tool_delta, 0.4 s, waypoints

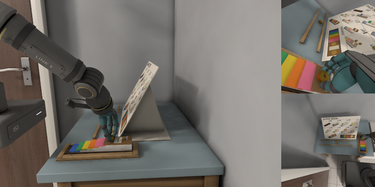R -106 265 631, 0 100 0, 36 0 93, 17, tips 6 24 104, 21 53 105, 6 54 106. Base. Camera 1101, -1 20 98, 100 3 0

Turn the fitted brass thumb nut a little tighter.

R499500500500500501509t502493500i500508500m500507500 B500500500
